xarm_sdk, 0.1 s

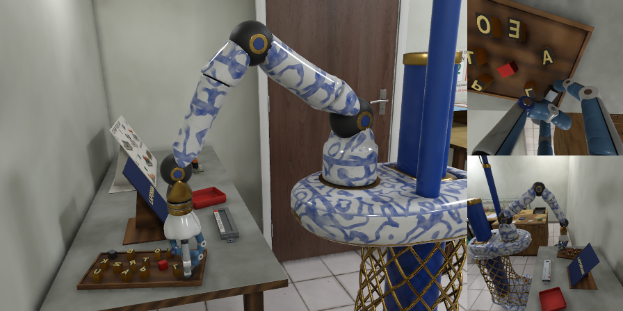R 519 51 30, 0 -1 -100, -88 48 0, 36, tips 0 28 103, 22 12 147, -22 12 147. Base. Camera 536 836 523, -18 -95 -27, -98 20 -5
arm.set_servo_cartesian([519.4, 50.7, 30.0, -179.8, -0.5, -118.5])
arm.set_gripper_position(215)
arm.move_thumb(0.0, 28.4, 102.7)
arm.move_index(21.5, 12.2, 146.9)
arm.move_middle(-21.6, 12.2, 147.0)
base.move(0.0, 0.0, 0.0)

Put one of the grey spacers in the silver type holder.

arm.set_servo_cartesian([519.4, 50.6, 30.3, -179.8, -0.5, -118.5])
arm.set_gripper_position(201)
arm.move_thumb(0.0, 28.6, 101.9)
arm.move_index(18.0, 10.1, 146.9)
arm.move_middle(-18.0, 10.1, 146.9)
